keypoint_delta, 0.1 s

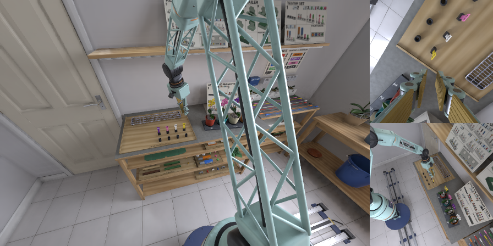R -3 534 766, 19 97 18, -69 0 72, 21. Camera 744, 0 65 76, 100 0 0

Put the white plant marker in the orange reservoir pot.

R449526494504500484520500496
